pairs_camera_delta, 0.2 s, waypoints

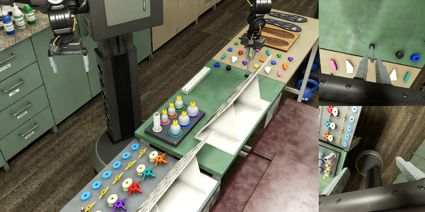R -337 -144 1349, 2 77 64, -100 4 -1, 110. L 477 -256 1860, 2 77 64, -82 -36 45, 18. Base. Camera 1125, -2 -77 -64

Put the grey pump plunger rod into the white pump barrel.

R: position x=+0 y=+0 z=+0 rotation rx=+0.0 ry=+0.0 rz=+0.1 | L: position x=+0 y=+10 z=+9 rotation rx=-0.1 ry=+0.1 rz=-0.2
